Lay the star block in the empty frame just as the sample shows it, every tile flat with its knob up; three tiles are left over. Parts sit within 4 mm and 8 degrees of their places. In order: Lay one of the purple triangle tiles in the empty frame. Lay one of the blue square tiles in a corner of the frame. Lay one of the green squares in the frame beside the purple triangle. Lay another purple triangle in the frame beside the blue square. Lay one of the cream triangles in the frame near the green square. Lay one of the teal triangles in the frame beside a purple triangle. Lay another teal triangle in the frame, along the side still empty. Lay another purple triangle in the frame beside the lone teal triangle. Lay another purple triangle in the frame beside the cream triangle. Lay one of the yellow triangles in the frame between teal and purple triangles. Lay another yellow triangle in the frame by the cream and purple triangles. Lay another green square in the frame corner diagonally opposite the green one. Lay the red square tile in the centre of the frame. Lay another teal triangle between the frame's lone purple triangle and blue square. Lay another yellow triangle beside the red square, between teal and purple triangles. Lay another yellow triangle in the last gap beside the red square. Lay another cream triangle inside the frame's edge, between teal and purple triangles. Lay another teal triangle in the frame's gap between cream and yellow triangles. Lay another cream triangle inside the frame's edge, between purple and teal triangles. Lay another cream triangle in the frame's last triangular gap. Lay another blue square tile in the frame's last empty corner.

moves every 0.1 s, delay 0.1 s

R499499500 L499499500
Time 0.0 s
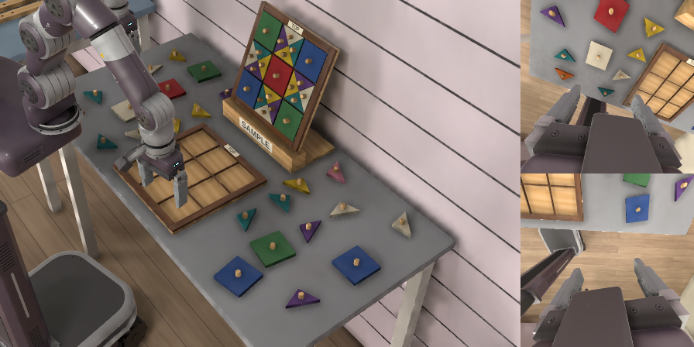C544 R446778526500600500578500437094e407672556 L403784673500600500577500437094e351682656

B502498496
B506494486
B511489472
B516484458
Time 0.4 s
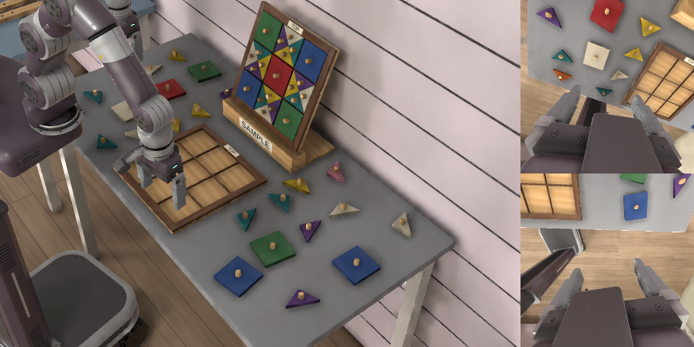C544 R446778523500600500576500435094e408672555 L407784671501600500576500435094e354682655

B520479446
B523475438
L500500500 B526471431
B527470428
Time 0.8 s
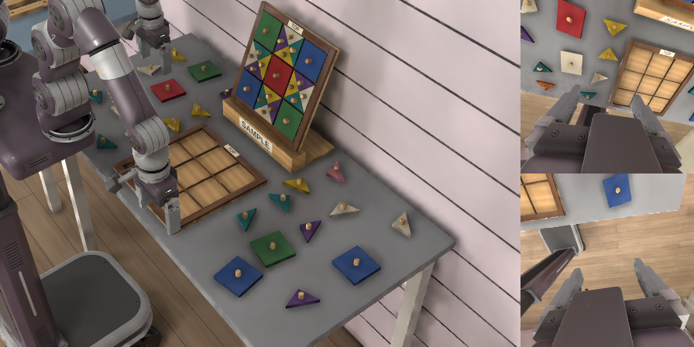C544 R445778505500600500564500423094e412672544 L432784657500600500564500423094e375682652

B528470426
B527471428
B525473433
B522476441
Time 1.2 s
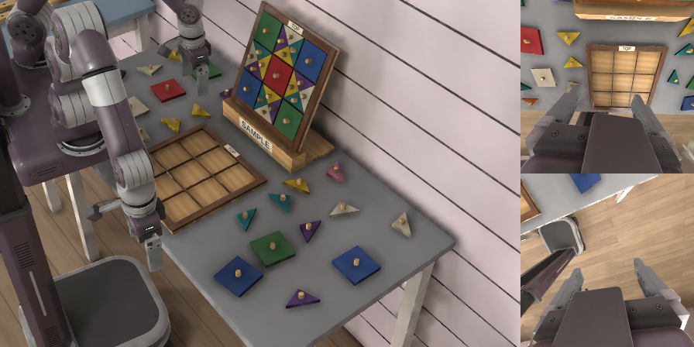C544 R440779482500600500546501411094e416672528 L460784634500600500545500411094e403682641

B518480451
B514486464
B509491478
B503496491
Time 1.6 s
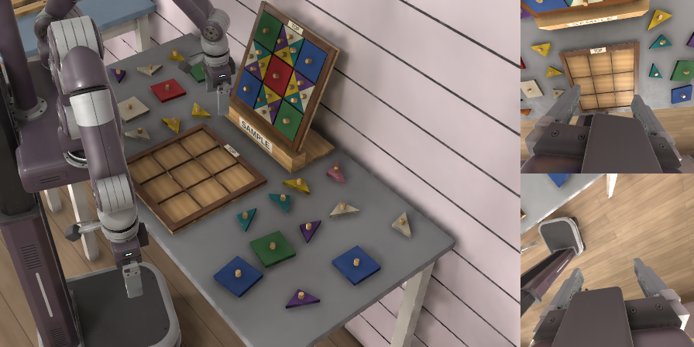C544 R434779468500600501533501406094e416672516 L474784616500600500533500406094e420682630

hold
hold
hold
hold
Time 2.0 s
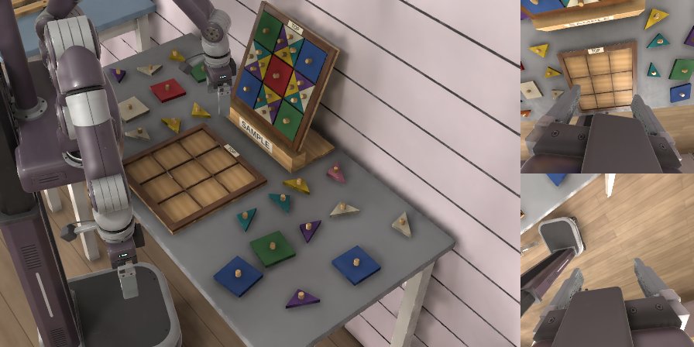C544 R433778468500600500533500405094e416672515 L474784616501600500532500405094e422682629

hold
hold
hold
L498499502500500500460
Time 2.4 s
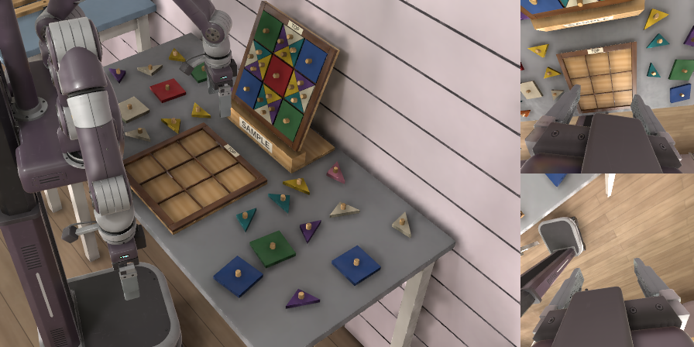C544 R434778468500600501533501405094e416672515 L474784616500600500532500405094e422682629

L497502503500501500460
L496505507500503500460
L491508517500506500471
L485512527500510500500
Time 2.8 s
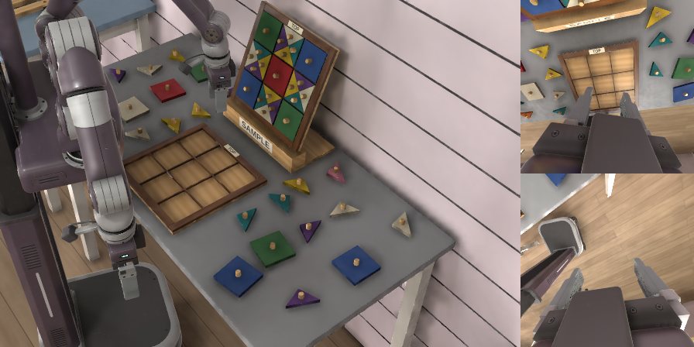C544 R433778468500600500533501405094e416672515 L473786618500600500529500404037e422682629

L481516535500513500500
L479520539500514500500
L479523541500515500500
L480525542500515500500
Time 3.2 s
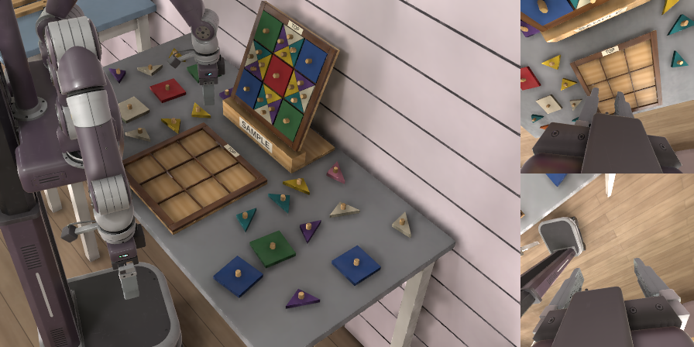C544 R433778468500600501533501405094e416672515 L465794633500600500510500400032e421682636

L482526542500515500500
L483527543501515500500
L484528544501515500500
L485529544501515499500
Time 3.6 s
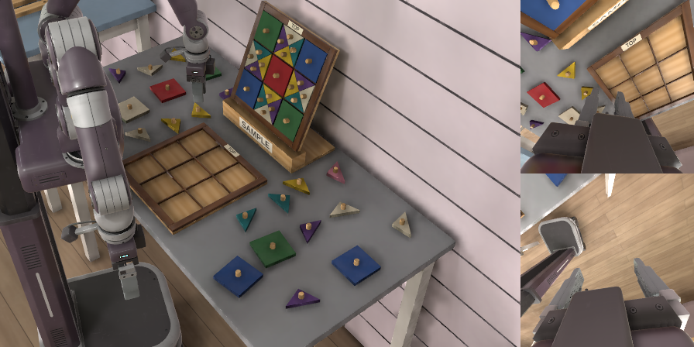C544 R433778468500600501533501405094e416672515 L458804649500600499490499401032e424686646

L488529545501515499500
L491527545501515500500
L494526546501516500500
L498524546501516500500
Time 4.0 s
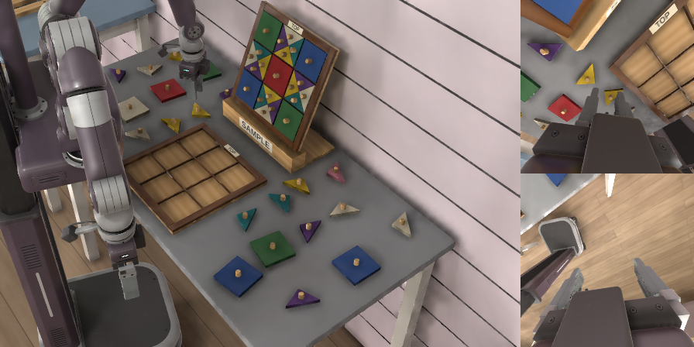C544 R433778468500600501533501405094e416672515 L453817668500600499467499405032e427695660

L504522546501515500500
L510519545501515499500
L517515542501515499500
L525510539501515499500
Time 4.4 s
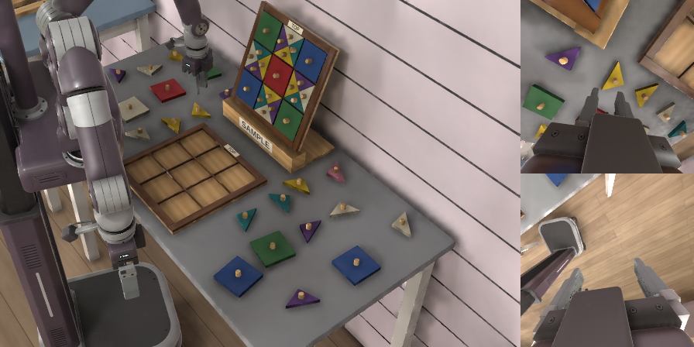C544 R433778468500600501533501405094e416672515 L455827690500600499444499417032e429706674

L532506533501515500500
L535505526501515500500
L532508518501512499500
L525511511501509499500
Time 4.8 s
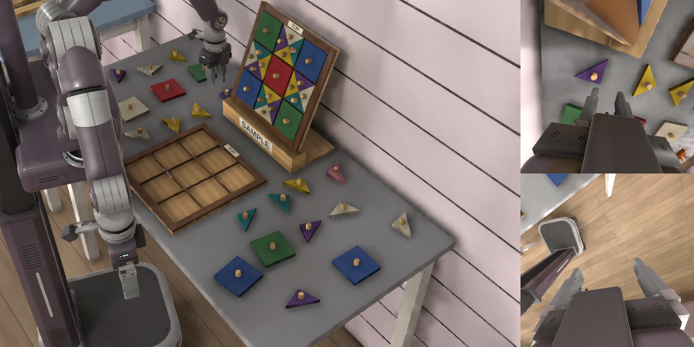C544 R433778468500600500533500405094e416672515 L467830702499600499429499430032e433716680

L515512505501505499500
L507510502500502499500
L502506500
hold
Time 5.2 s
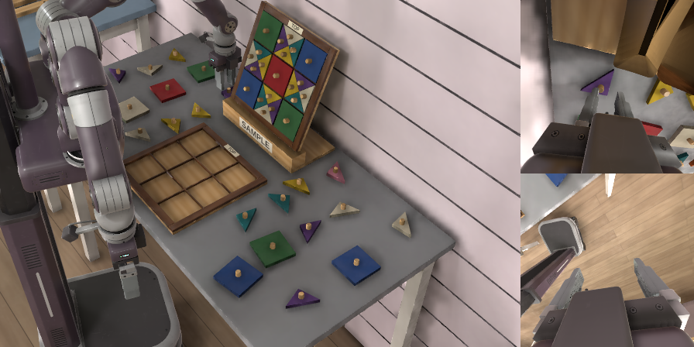C544 R434778468500600500533500406094e416672515 L474835705500600499423499437032e436725681

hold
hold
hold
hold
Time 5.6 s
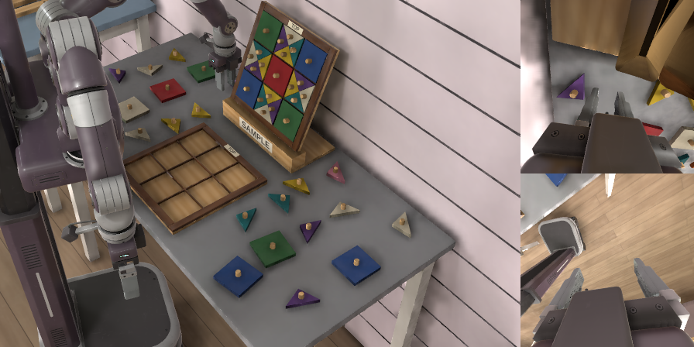C544 R433778468500600500533500405094e416672515 L474836705500600500423500437032e436725681

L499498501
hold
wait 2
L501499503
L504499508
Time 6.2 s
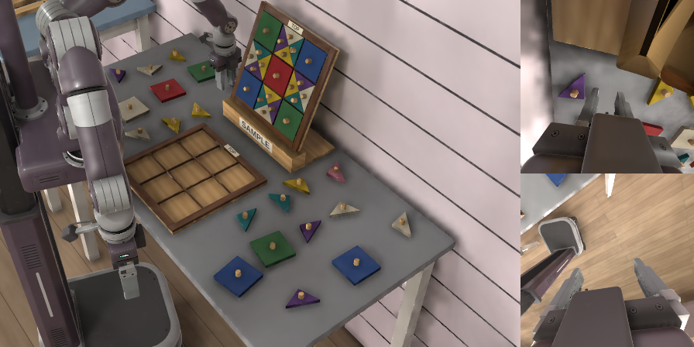C544 R433778468500600500533500405094e416672515 L474835705500600500423500437032e436725681

L510499519500501500500
L517500528
L518504529501501500500
L516507526501501499500
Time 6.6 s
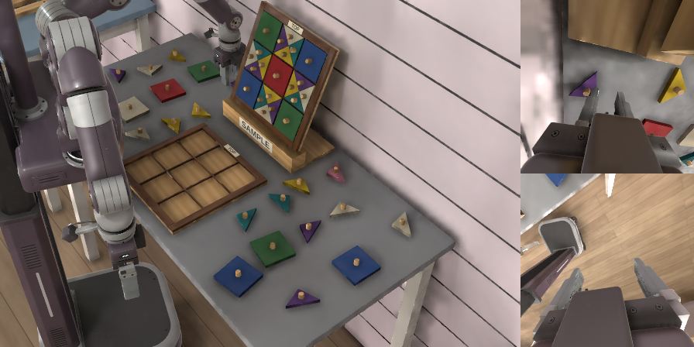C544 R433778468500600500533501405094e416672515 L479835712500600499422499437032e436731684

L509507516500501499500
L503507507
L501507502
L500508500
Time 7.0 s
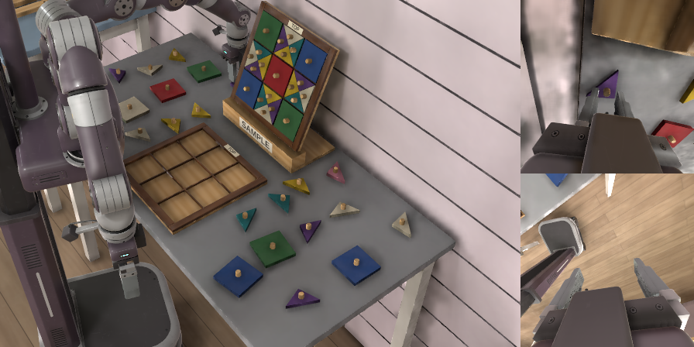C544 R434778468500600500533500405094e416672515 L483838720500600499421499438032e436742687

L499508500
L499507500
hold
hold
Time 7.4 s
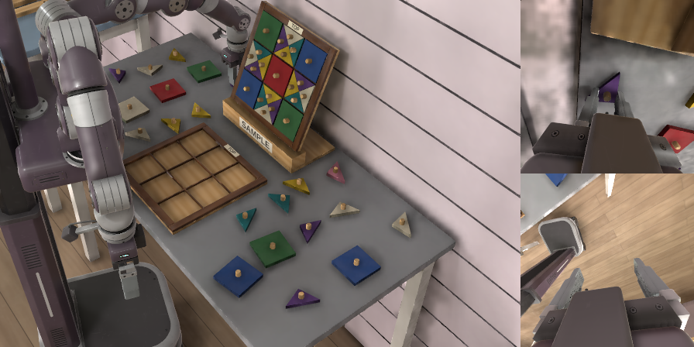C544 R434778468500600500533500405094e416672515 L483842720500600500421500438032e436746687

hold
R499499500500500500460 L499499500500500500468
R499499500500500500460
R499500500500500500460
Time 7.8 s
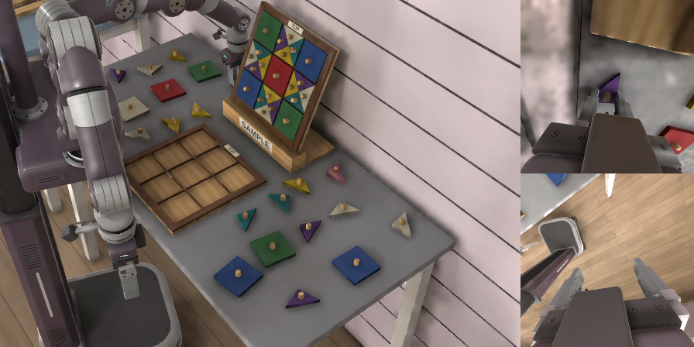C544 R433778468500600500533500405094e416672515 L483842720500600500421500438032e436746686

R499500500500500500478
hold
hold
R499499501 L499495501
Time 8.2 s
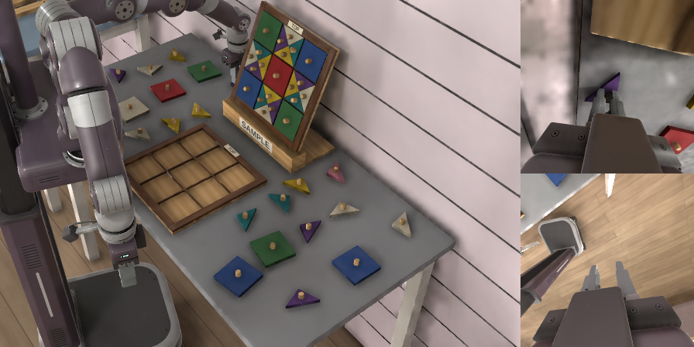C544 R434778468500600500533501405032e416672514 L483842720500600500421500438012e436746686

R500501502 L499487500
R503503505 L497478499500499500500
R507506508 L493471497500496500500
R511508511500499500500 L487473493500492500500
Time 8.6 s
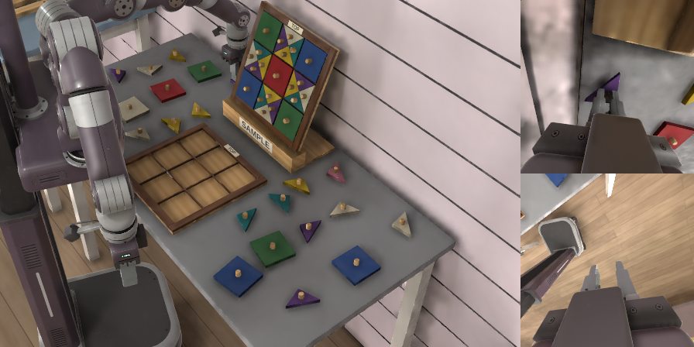C544 R434779469499600500533501405032e417673515 L483837720500600500422500438012e436740687

R514510514 L479483489500488501500
R514511516500499499500 L474492486500484501500
R515513516500498499500 L472497484499482501500
R515515516 L471498483499481501500
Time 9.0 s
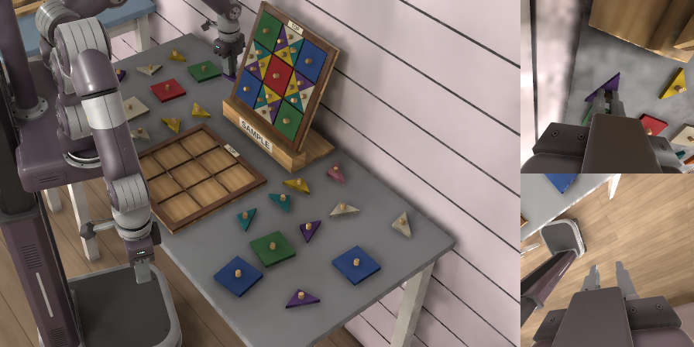C544 R440784475499600500534500406032e420673515 L476830715501600501434501425012e434725685

R515517516 L472499481499481500500
R515518515500499499500 L473499480500481500500
R515519516 L474499479500481501500
R515520516500499500500 L475499478499481501500
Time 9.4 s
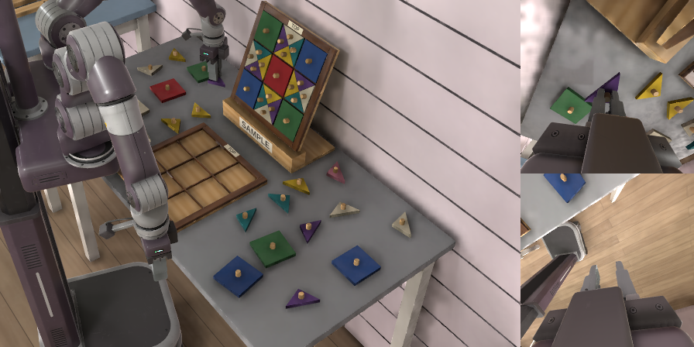C544 R446790481499600500535500406032e426676515 L465830709501600500454501411012e430716683

R515520516 L476500478499482500500
R515521516500499499500 L477500476500481500500
R515521516 L479499474500481501500
R515522515500499499500 L481499473499482501500
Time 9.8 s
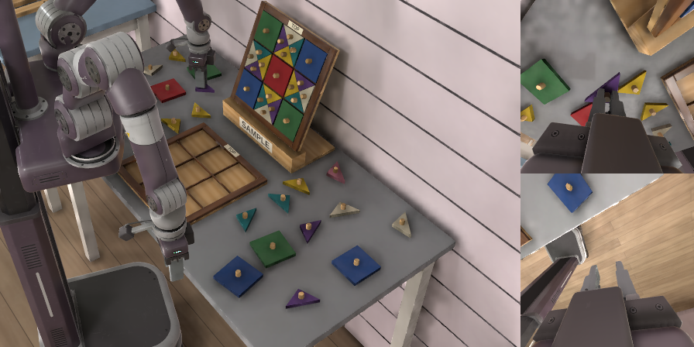C544 R454801489499600500537500407032e434681514 L454830697501600501485501401012e428710679

R516522515 L483499472499482500500
R515521516500499499500 L487499472500481500500
R515520516500498499500 L489499470500481500500
R515520516 L492500469499481500500
